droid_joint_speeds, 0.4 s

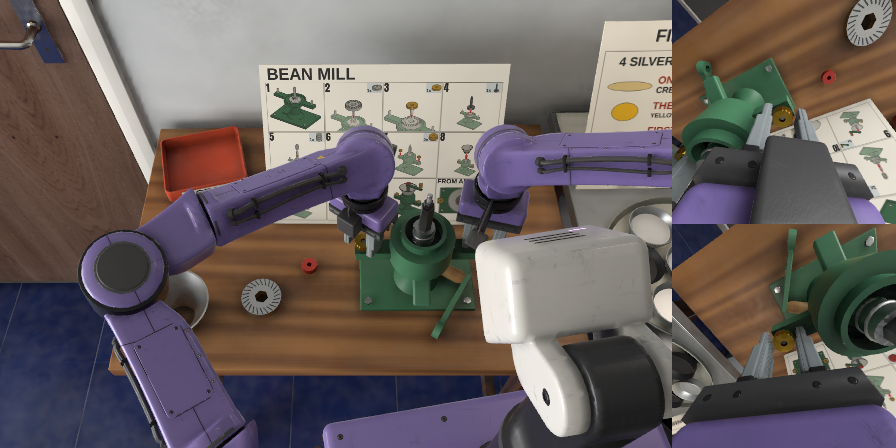R joints 138 34 48 115 -35 -79 108, 432 -129 131, 0 0 -100, 42 91 0, 34. L joints 112 29 75 102 -41 -100 -126, 465 60 133, 0 0 -100, 72 69 0, 34. Torso joints 627. Base. Camera -34 160 979, 54 -6 -84, -16 -99 -3

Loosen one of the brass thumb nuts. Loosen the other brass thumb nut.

[-0.01, 0.01, 0.00, 0.00, 0.00, -0.01, 0.07, 1.00, -0.02, -0.01, 0.02, -0.02, 0.00, -0.03, -0.05, 1.00, 0.000, 0.000, 0.000, 0.000]
